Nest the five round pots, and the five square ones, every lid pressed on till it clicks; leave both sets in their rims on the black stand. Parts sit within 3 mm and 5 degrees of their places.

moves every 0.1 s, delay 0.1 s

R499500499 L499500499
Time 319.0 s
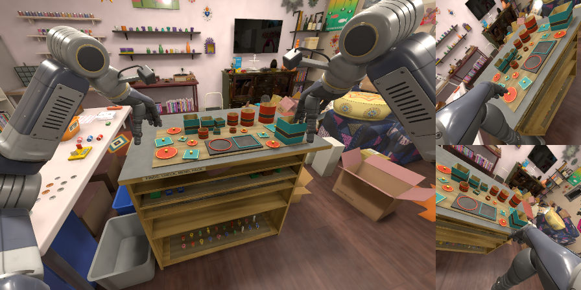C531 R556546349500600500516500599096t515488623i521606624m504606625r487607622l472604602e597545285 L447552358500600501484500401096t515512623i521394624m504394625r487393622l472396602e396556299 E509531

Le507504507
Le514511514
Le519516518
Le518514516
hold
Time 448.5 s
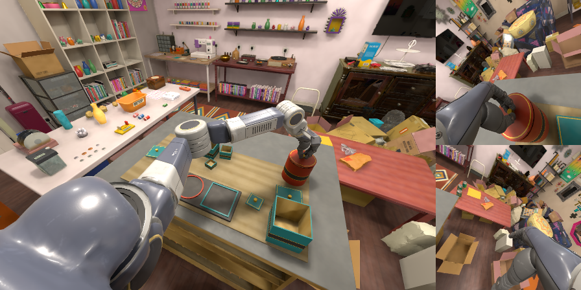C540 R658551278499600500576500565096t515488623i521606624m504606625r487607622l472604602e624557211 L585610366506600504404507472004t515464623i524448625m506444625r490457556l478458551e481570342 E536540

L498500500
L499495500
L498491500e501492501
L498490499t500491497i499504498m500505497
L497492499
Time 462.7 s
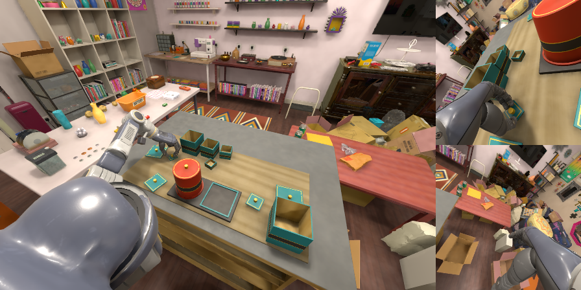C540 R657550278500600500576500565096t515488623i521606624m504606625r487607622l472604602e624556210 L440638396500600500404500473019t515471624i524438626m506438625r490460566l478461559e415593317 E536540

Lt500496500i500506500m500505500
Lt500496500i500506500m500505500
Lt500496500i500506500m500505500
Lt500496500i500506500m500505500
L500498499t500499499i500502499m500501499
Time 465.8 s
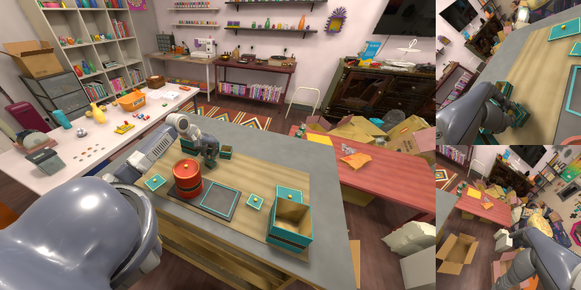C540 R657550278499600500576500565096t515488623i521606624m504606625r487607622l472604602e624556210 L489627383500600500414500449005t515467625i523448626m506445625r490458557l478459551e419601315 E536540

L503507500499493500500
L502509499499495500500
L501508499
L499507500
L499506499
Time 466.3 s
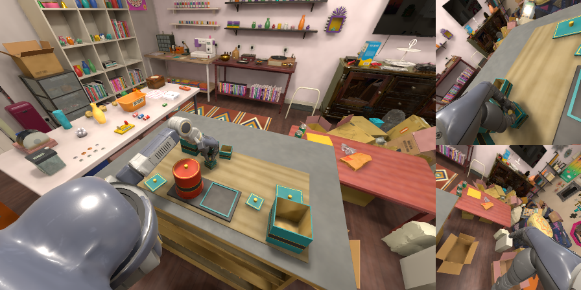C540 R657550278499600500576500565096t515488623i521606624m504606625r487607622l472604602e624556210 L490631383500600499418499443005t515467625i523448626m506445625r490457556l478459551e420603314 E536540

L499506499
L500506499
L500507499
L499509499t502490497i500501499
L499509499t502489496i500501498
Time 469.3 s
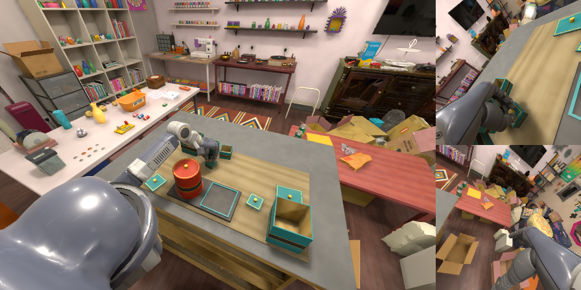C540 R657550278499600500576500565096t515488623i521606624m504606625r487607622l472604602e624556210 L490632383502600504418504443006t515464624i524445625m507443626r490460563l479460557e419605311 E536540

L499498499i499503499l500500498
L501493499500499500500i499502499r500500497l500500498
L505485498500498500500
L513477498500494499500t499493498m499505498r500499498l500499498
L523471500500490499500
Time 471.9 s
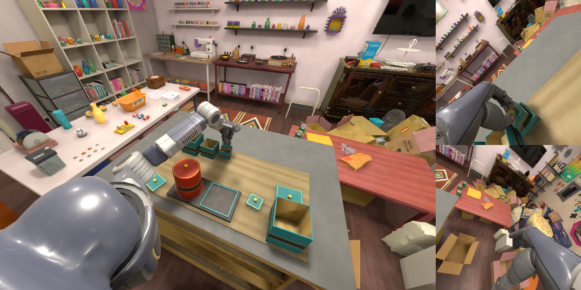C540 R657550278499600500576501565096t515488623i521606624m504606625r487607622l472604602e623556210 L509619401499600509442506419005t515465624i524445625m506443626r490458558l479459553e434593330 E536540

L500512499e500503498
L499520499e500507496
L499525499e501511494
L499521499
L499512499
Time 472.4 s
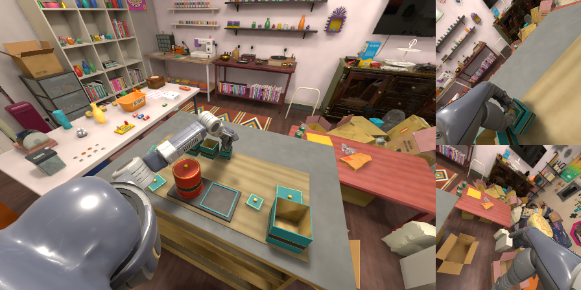C540 R657551278499600500576501565096t515488623i521606624m504606625r487607622l472604602e624557210 L509629400498600509442506419005t515465624i524445625m506443626r490458558l479459553e434598328 E536540

L499506499
L499504499
hold
hold
hold
Lt499497499i500501500m500503499
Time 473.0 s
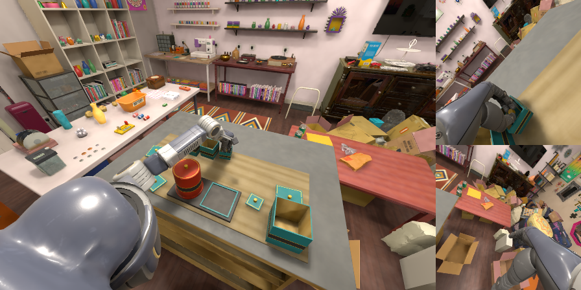C540 R657551278499600500576501565096t515488623i521606624m504606625r487607622l472604602e624557210 L509632400498600509442507419007t515465625i524445626m506443626r490458558l479459553e434599327 E536540

Lt500499500i500500501m500501500
Lt500501500i500498500m500498500
Lt500503500i500497500m500497500
Li500496500m500497500
Li500497500m500498500
Lm500498500
Lm500497500
L500498500
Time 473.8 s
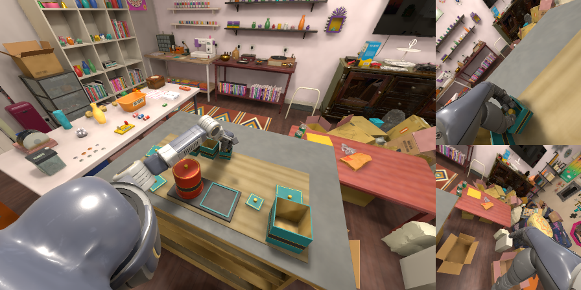C540 R657551278499600500576500565096t515488623i521606624m504606625r487607622l472604602e624557210 L509632400498600509442507419011t515467624i524441626m506441625r490458558l479459553e434599327 E536540

L500496500
L499492499m500498501
L499488499i500498500m500500501r500500502l500501502
L499486499t500499500m500501500r500500503l500502504
L500485499r500500504l500501503
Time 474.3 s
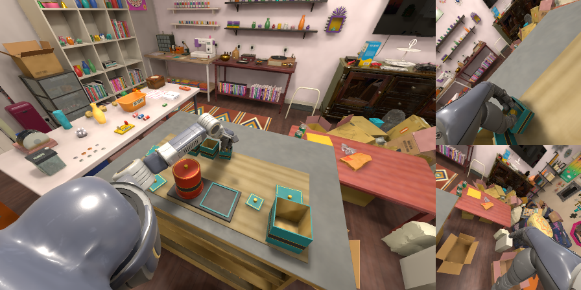C540 R657551278499600500576501565096t515488623i521606624m504606625r487607622l472604602e624557210 L509628401498600509442507419014t515468624i524440626m506438626r490458559l479459554e434597328 E536540

L500489499r499500503l500500503
L500494499l500500502
Lr500500502
Lr500500502l500500502
hold
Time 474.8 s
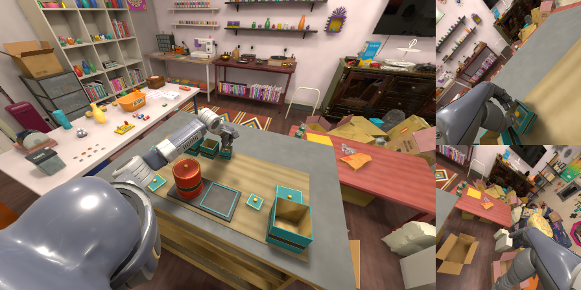C540 R657551278499600500576500565096t515488623i521606624m504606625r487607622l472604602e624557210 L509624400498600509442507419013t515467624i524439626m506439625r490458564l478460559e434596329 E536540

Lr500501501l501500501
L499499499t500504500i500496500m500496500r500501501
L500494496t500512500i500489500m500489500
L503489490500501500500i500489500r500501501l500501501
L508486477499501500500e498495502
L513486463e498497501
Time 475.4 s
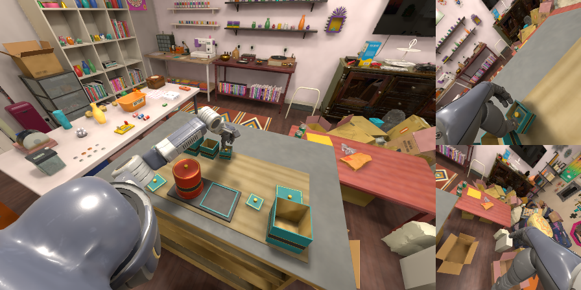C540 R657551278499600500576501565096t515488623i521606624m504606625r487607622l472604602e624557210 L512620393499600508441506420035t515478624i524428626m506428625r490460566l478461560e433595329 E536540

L516489455498501500500m500499500e501501500
L517492452e503504499
L518496452498501500500e505505500
L518498452497502500500e508505501
L518500452e510505502
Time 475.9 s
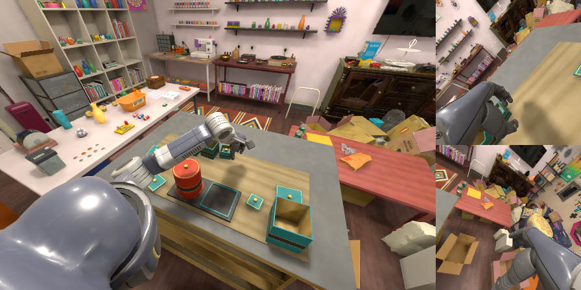C540 R657550278499600500576501565096t515488623i521606624m504606625r487607622l472604602e624556210 L521617371499600506439504421036t515479624i524428626m506428625r490460566l478461560e434597329 E536540

L517502451498501500500e512505502
L517504451497501500500e514507502
L517506452497501500500e517507502
L517511453498501500500e518509501
L516515456498501500500e517511500
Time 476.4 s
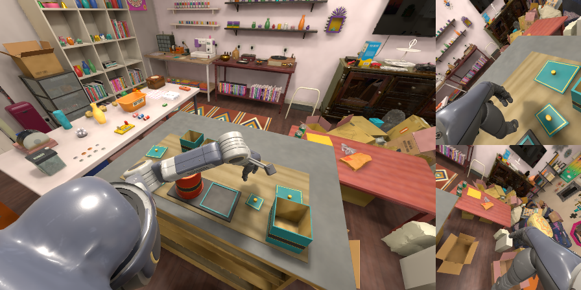C540 R657551278499600500576500565096t515488623i521606624m504606625r487607622l472604602e623557210 L530620345499600502438501422036t515479624i524428626m506428625r490460566l478461560e442601329 E536540

L512520466498501500500
L508523477
L503520488
L500514496
L499507500
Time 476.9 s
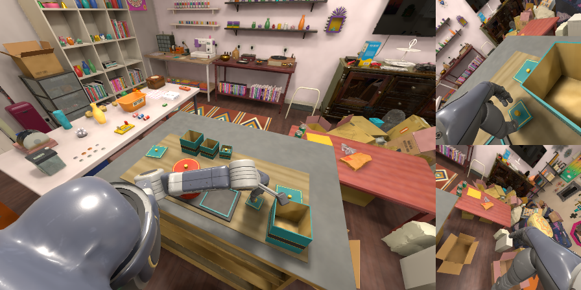C540 R657550278499600500576501565096t515488623i521606624m504606625r487607622l472604602e623556211 L535630334499600500437500422036t515479624i524428626m506428625r490460566l478461560e445607326 E536540

L499503500
hold
hold
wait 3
L498500500
hold
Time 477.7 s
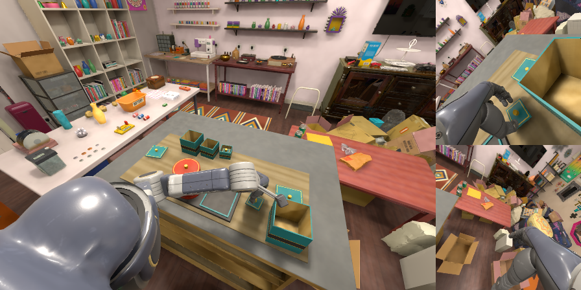C540 R657551278499600500576501565096t515488623i521606624m504606625r487607622l472604602e623556211 L534631334499600500437500422036t515479624i524428626m506428625r490460566l478461560e445608326 E536540

hold
hold
L499505500t500495500i500506500m500505500
L499511500500501499500
L499512500t500495500i500506500m500505500
L499510500t500496500i500506500m500506500
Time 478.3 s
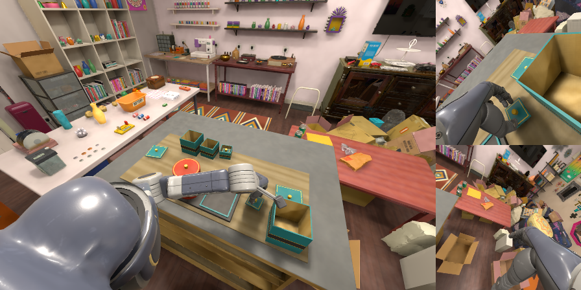C540 R657551278499600500576501565096t515488623i521606624m504606625r487607622l472604602e623556211 L534635334500600500437500423028t515475624i524433626m506432625r490460566l478461560e443609323 E536540

L499507500t500496500i500506500m500505500
L500505500t500496500i500506500m500506500
Lt500496500i500506500m500506500
Lt500496500i500506500m500506500
Lt500495500i500507500m500506500
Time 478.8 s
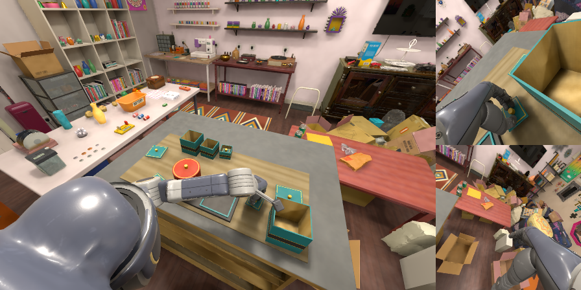C540 R657551278499600500576501565096t515488623i521606624m504606625r487607622l472604602e623557211 L535637334500600500437500423014t515469624i524441626m506440626r490460566l478461560e443610322 E536540

Lt500495500i500507500m500506500
Lt500495500i500504500m500506500
Lt500497499i499503499m500501499
L499500499t500493498i498505498m500502498r500500499l501500498
L498498500t501488496i498507497m499504497r500500497l501500497
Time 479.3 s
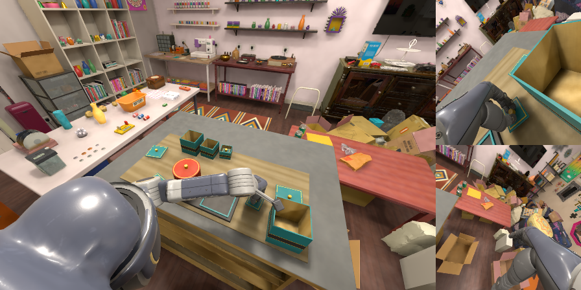C540 R657551278499600500576501565096t515488623i521606624m504606625r487607622l472604602e623557211 L535637334500600500437500423006t515467625i524445627m507445626r490460566l478461560e443610322 E536540

L497490503500499500500e501493506
L495481509500498500500t502487496i498509497m499506498r500500497l501500497e501489510
L491476521500497500500r500500497e498487510
L487475533500495500500l501499497e494485509
L484476541500494500500r500500497e491485508
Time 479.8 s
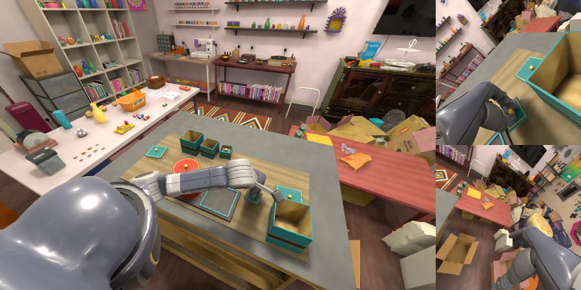C540 R657551278499600500576501565096t515488623i521606624m504606625r487607622l472604602e623557211 L531628343500600500441500420004t515466624i524446626m506447625r490460561l479461555e441605326 E536540

L482480544500494500500e490486506
L481483545500493500500r500499497l500500498e491487506
L481485546500493499500e493487505
L481487546500493499500e494488505
L481488547501493500500r500499498l500499499e496487506
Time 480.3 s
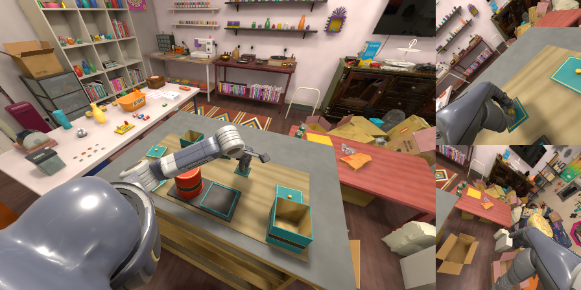C540 R657551278499600500576500565096t515488623i521606624m504606625r487607622l472604602e623557210 L522620365500600499450500413004t515466624i524446626m506447625r490459558l479460553e437598329 E536540

L482490547501493500500
L481492547501493500500
L481494546501493500500r499499499l500499499
L482496545501494500500
L485501537500495500500e504491506
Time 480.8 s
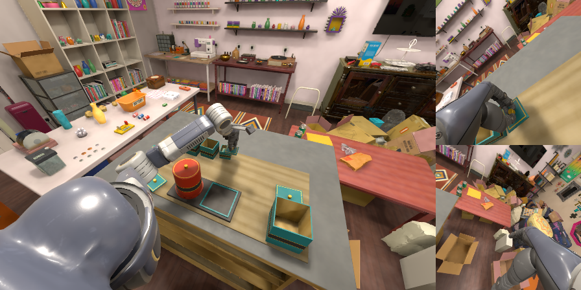C540 R657550278499600500576500565096t515488623i521606624m504606625r487607622l472604602e624556210 L513616391500600500461500408004t515466624i524446626m506447625r490458556l478459551e437592332 E536540

L488506527500496500500e503494504
L494510513e502501500
L498511503501499500500e501505498
L500509499
L499506498
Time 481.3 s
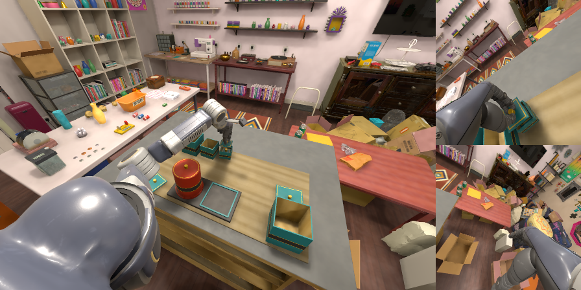C540 R657550278499600500576500565096t515488623i521606624m504606625r487607622l472604602e624556210 L509620401500600500466500406004t515466624i524446626m506447626r490458556l478458551e438592333 E536540

L500503499
L500502499
hold
hold
hold
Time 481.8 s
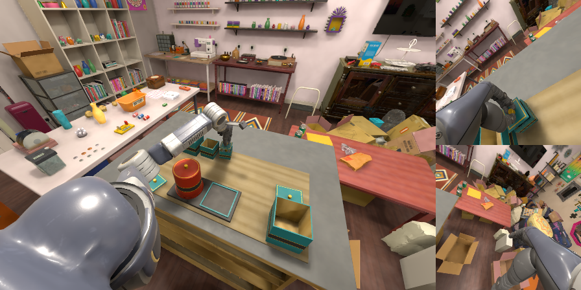C540 R657550278499600500576500565096t515488623i521606624m504606625r487607622l472604602e624556210 L509622401500600500466500406004t515466624i524446626m506447625r490458556l478458551e438593332 E536540

L499499499
hold
L499503500502500499500
L500507500503500498500
L500509499
L499508499
L499507499
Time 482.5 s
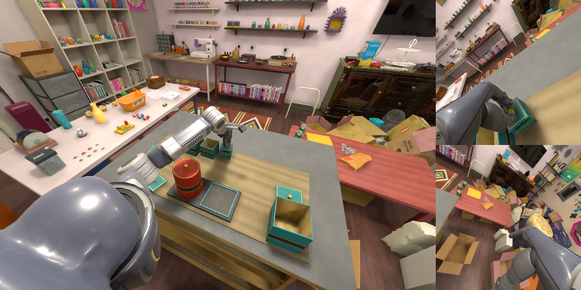C540 R657550278499600500576500565096t515488623i521606624m504606625r487607622l472604602e624556210 L509625401502600502466503406004t515466624i524446626m506447625r490458556l478458551e437595331 E536540

L499506500
L499506500
L500506499
L499507499
L499510499
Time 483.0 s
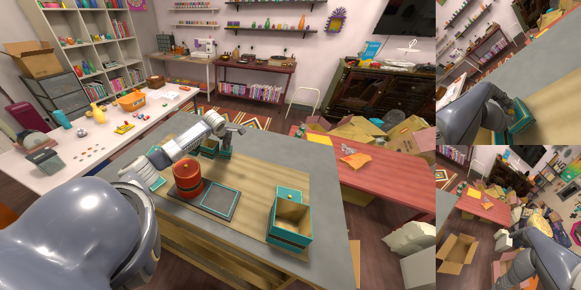C540 R657550278499600500576500565096t515488623i521606624m504606625r487607622l472604602e624556211 L509627402502600503466504406004t515466624i524446626m506447625r490458556l478458551e437597330 E536540

hold
hold
hold
hold
L499503499
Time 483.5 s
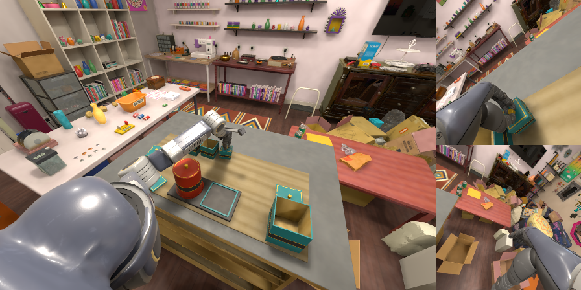C540 R658551278499600500576500565096t515488623i521606624m504606625r487607622l472604602e624557211 L509628402502600503466503406004t515465624i524446626m506447625r490458556l478458551e438597331 E536540

L499497499
L499486499i498510496m500504498r500499500e499491504
L499474499e499485507
L499460498e501480510
L499453498e503476512
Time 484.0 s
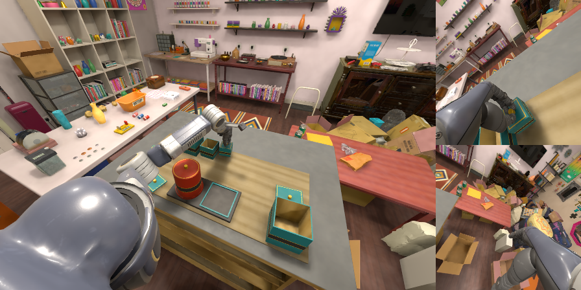C540 R657550278500600500576500565096t515488623i521606624m504606625r487607622l472604602e624556210 L509618401502600502466503406004t515466624i525447626m506447626r490457556l478458551e437592332 E536540

L495457500500501500500e500478509
L487468502500504500500e494483504
L470478505500509500500
L455484507500513499500
L455494506500512499500
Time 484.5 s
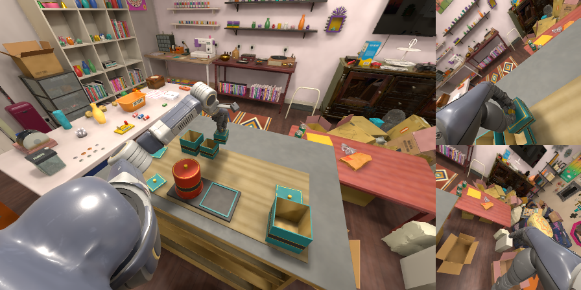C540 R657551278499600500576501565096t515488623i521606624m504606625r487607622l472604602e623556210 L497602403502600502455503411004t515466624i525447626m506447626r490457556l478458551e430585332 E536540

L465502505501510499500
L482509502
L494512500500502500500
L500510499
L500506499
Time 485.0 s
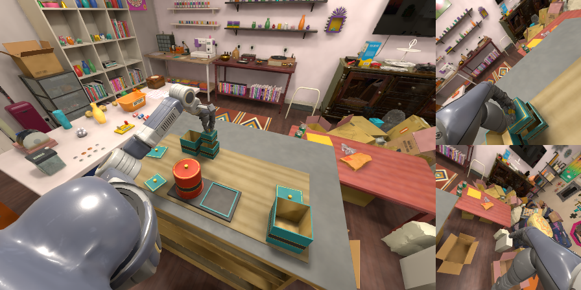C540 R657550278499600500576501565096t515488623i521606624m504606625r487607622l472604602e623556210 L488606405503600503447504415004t515466624i525447626m506447626r490457556l478458551e426589328 E536540

L500502499
L499501499
hold
hold
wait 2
L500499498
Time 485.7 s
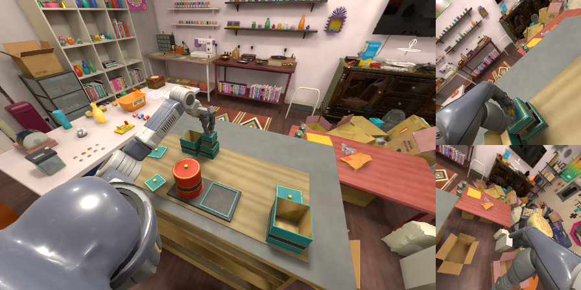C540 R657550278499600500576500565096t515488623i521606624m504606625r487607622l472604602e624556210 L488607405503600503447504415004t515466624i525447626m506447626r490457556l478458551e426589328 E536540

hold
L500499498
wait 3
L501502499500500501500
L501505499
L501508499e499501499
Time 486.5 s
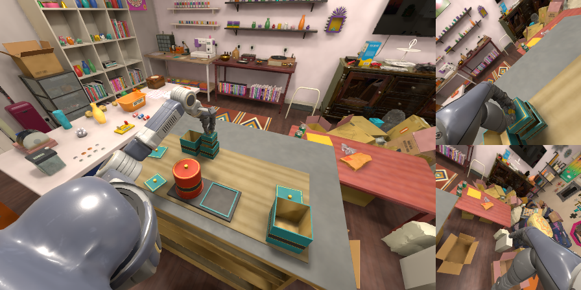C540 R657550278499600500576500565096t515488623i521606624m504606625r487607622l472604602e624556210 L489609405502600503447503415004t515466624i525447626m506447626r490457556l478458551e426590328 E536540

L500512499t503487496
L499519499
L499526498
L499529499
L499528499
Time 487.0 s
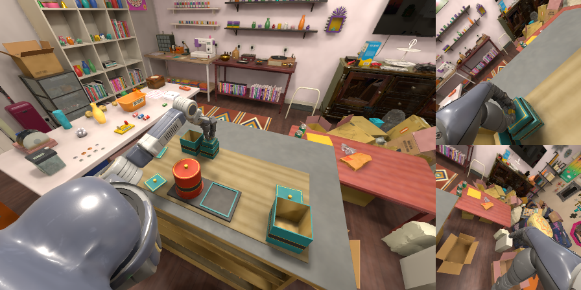C540 R657550278499600500576500565096t515488623i521606624m504606625r487607622l472604602e624556210 L489620405502600502447503415004t515466624i525447626m506447625r490457556l478458551e426595325 E536540

L499520499501500501500
L500511499
L500506499
L500504499
hold
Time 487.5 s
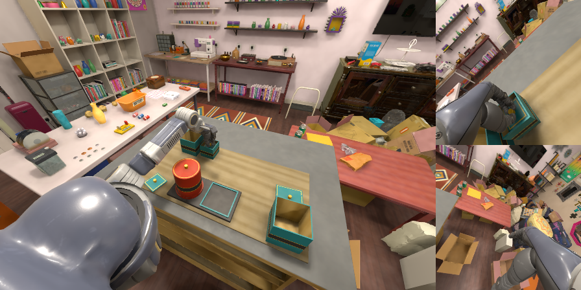C540 R657550278499600500576500565096t515488623i521606624m504606625r487607622l472604602e624556210 L488626405501600503447503415004t515466624i525447626m506447625r490457556l478458551e427599323 E536540

hold
L499501499
hold
Lt502490497i497507497m500503498
L500500499t501497499i499502499m500501499
L500499499t500501500i500499500m500499500
Lt500502500i500498500m500498500
L499498499t500503500i500497500m500497500
L499495499t500505500i500496500m500496500e498495502
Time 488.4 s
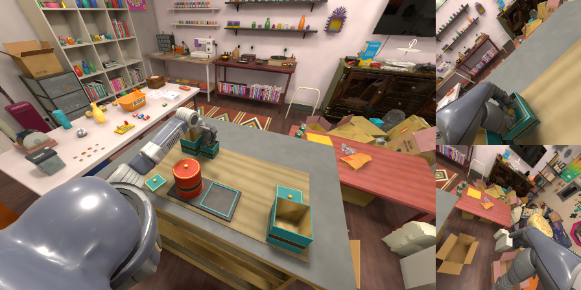C540 R657550278499600500576501565096t515488623i521606624m504606625r487607622l472604602e624556210 L488626405501600503447503415010t515468624i525444626m506444625r490457556l478458551e427599323 E536540

L499490499m500496500
L500485499t500501500i500494500m500496500r500501502l500501501
L500482499t500497500i499496499r500503503l501503503
L500487499r500502506l501502505
Li499500500r500501504
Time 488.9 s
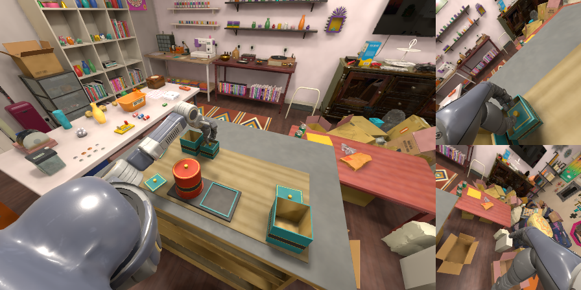C540 R657550278499600500576500565096t515488623i521606624m504606625r487607622l472604602e624556210 L489620405501600503447503415015t515468624i524438625m506439625r490460560l479461555e426595325 E536540

Lr500500503l500500502
Lr500500502l500500502
L499498499t500504500i500496500m500496500r500500502
L495494496t500511500i500489500m500489500r500500502
L490489491r500500502l501500502
L479487482r500500502
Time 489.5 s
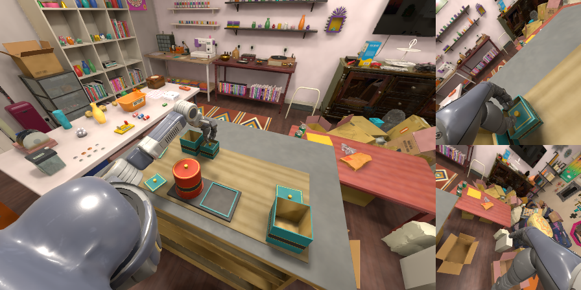C540 R657550278499600500576501565096t515488623i521606624m504606625r487607622l472604602e624556210 L487618404501600503447503415027t515474624i524432626m506432625r490460564l478461557e425595324 E536540

L467488473499499500500r500500502e476503479
L461492468l500500501e474506473
L459496466499499500500e476510468
L458499465499499500500e478512465
L458501465498499500500e481513463
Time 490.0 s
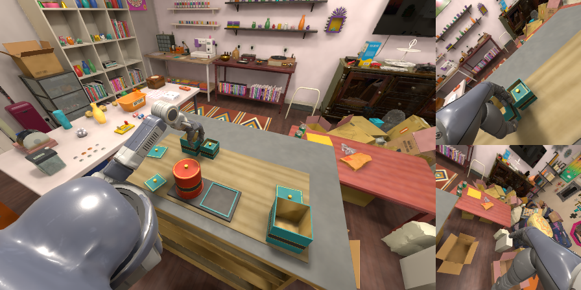C540 R657550278499600500576500565096t515488623i521606624m504606625r487607622l472604602e624557210 L469614389501600503448503415036t515479624i524428626m506428625r490460566l479461559e412600308 E536540

L459504465498499500500e485513462
L459505465499499500500e493519462
L459507465e507530465
L459510466499499501500e519535470
L460514467e526535474
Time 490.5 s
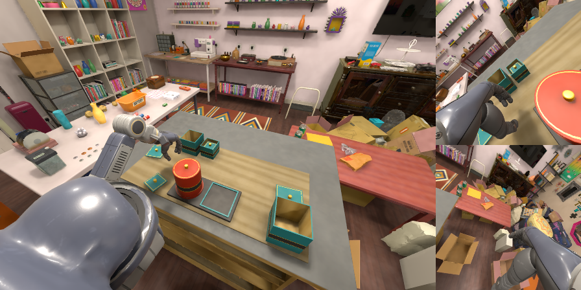C540 R658550278499600500576500565096t515488623i521606624m504606625r487607622l472604602e624556211 L445617368501600502450502413036t515479624i524428626m506428625r490460566l479461559e412613288 E536540

L462518469e530532478
L470523475499499500500e532527484
L479526483e531522489
L489522491e523515495
L497515497e515508500
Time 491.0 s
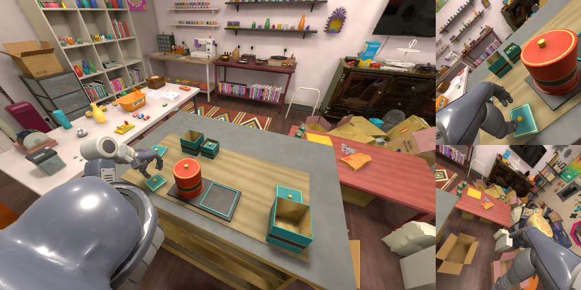C540 R658550278499600500576500565096t515488623i521606624m504606625r487607622l472604602e624556211 L431628357501600501452501412036t515479624i524428626m506428625r490460566l479461559e428627279 E536540

L500508500e509504502
Le506502503
L499501499
hold
hold
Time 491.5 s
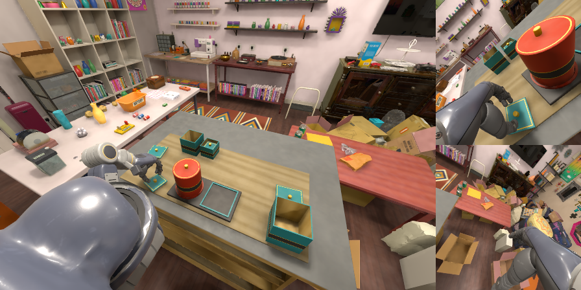C540 R658550278499600500576500565096t515488623i521606624m504606625r487607622l472604602e624556211 L431631357500600500452501413036t515479624i524428626m506428625r490460566l479461559e431629279 E536540

hold
L499505499t500495500i500506500m500505500
L499511499499500500500e510504500
L499512499t500495500i500507500m500505500e512505500
L499510499t500496500i500507500m500505500e511505500
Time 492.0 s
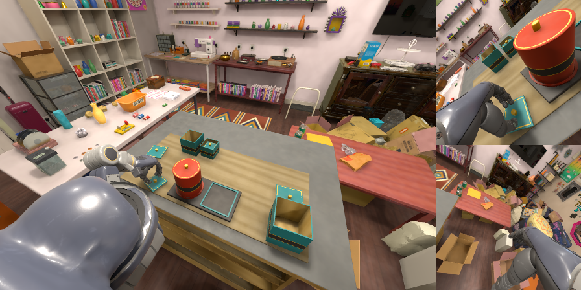C540 R658551278499600500576501565096t515488623i521606624m504606625r487607622l472604602e624557211 L430636357500600499452500413025t515474624i524434626m506433626r490460566l479461559e434630279 E536540

L499507499t500496500i500507500m500505500e509504500
L500505499t500496500i500507500m500505500e507503501
Lt500496500i500507500m500505500
Lt500496500i500507500m501505500
Lt500495500i500507499m501506500
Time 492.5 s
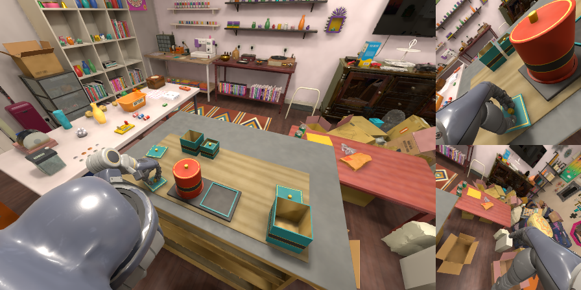C540 R658550278499600500576500565096t515488623i521606624m504606625r487607622l472604602e624556211 L430637357500600499452500413012t515469624i524444626m506440626r490460566l479461559e437631279 E536540

Lt500495500i500506499m500506500
Lt500495500m500506500
Lt500496498m500502498
Lt501491497i499503498m500503497r500500498l500499498
L500497500t501487495i498505497m499505496r500500497l501500497
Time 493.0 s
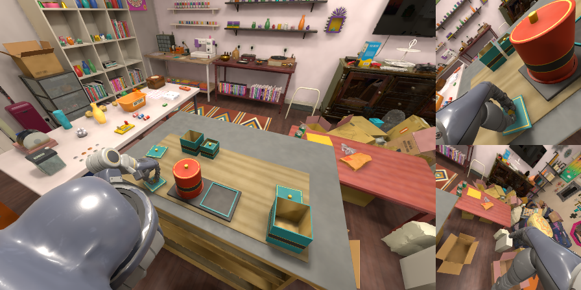C540 R658550278499600500576500565096t515488623i521606624m504606625r487607622l472604602e624556211 L430637357500600499452500412005t515466624i524449625m507444625r490460565l478461558e437631279 E536540

L503489502t501488496i498505498l501499497
L508480506500499500500r500500497l501499497
L518473515500498500500t501490497r500500497
L528470523500497500500i499506498l500500498
L534472528500496500500r500500497l500500498
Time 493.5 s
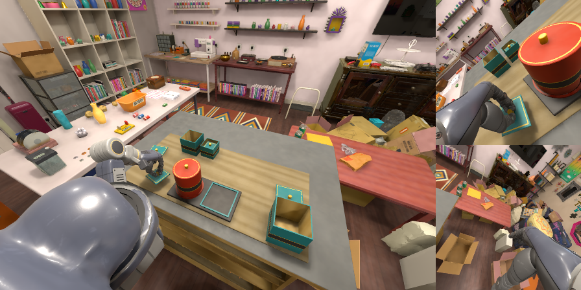C540 R658550278500600500576500565096t515488623i521606624m504606625r487607622l472604602e624556211 L440625365500600499455499411004t515465624i524449625m506444625r490460561l479460555e432627287 E536540

L537475530500495500500
L539477531501495500500m500506497r500499497l500499498
L539479531501495500500e499481535
L539481531500495500500
L539483532500495500500t500490497r500499498l500499498
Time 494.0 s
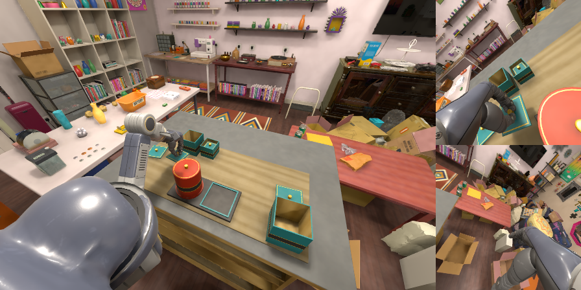C540 R658550278500600500576500565096t515488623i521606624m504606625r487607622l472604602e624556211 L459614381500600499462499407003t515465624i524450625m506444625r490459558l478459552e430618307 E536540

L540484532501495500500
L540485532501495500500
L540487532501495500500r499498499
L539490532501495500500e520477529
L533496526501496500500
